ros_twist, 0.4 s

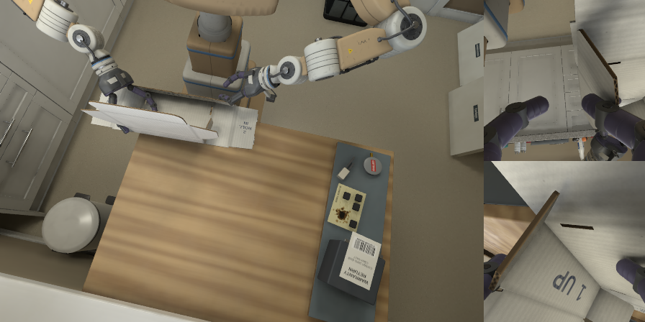R 439 -121 866, 55 56 -62, -83 42 -36, 93, tips 0 -55 146, 0 54 147. L 295 108 886, -1 -75 -66, 100 -6 5, 29, tips 0 24 147, 0 -22 147. Base. Camera 703 215 1547, -28 -2 -96, -21 98 5

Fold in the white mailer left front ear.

right_twist: {linear: {x: 0.000, y: 0.001, z: 0.000}, angular: {x: 0.00, y: 0.00, z: 0.00}}
right_gripper: {position: 0.110}
right_thumb: {thumb_x: 0.000, thumb_y: 0.000, thumb_z: 0.000}
right_index: {index_x: 0.000, index_y: -0.001, index_z: -0.003}
left_twist: {linear: {x: -0.015, y: 0.176, z: -0.024}, angular: {x: -0.21, y: 0.13, z: 0.44}}
left_gripper: {position: 0.028}
left_thumb: {thumb_x: 0.000, thumb_y: -0.004, thumb_z: -0.001}
left_index: {index_x: 0.000, index_y: 0.000, index_z: 0.000}
cmd_vel: {linear: {x: 0.000, y: 0.000}, angular: {z: 0.000}}
